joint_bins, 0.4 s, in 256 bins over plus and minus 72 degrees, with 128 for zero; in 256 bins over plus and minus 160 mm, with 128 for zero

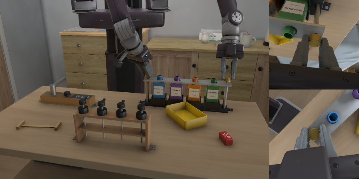R joints -28 57 33 53 39 54 -133, 410 122 138, -36 38 -85, 73 68 0, 24. L joints 38 40 44 69 59 22 -107, 479 430 142, 40 -10 -91, 24 97 0, 24. Torso joints 845. Base. Camera 1367 83 453, -93 -2 -38, -1 100 -2

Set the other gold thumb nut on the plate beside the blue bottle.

128 128 128 128 128 128 128 49 128 130 128 126 129 128 127 49 128 128 128 128
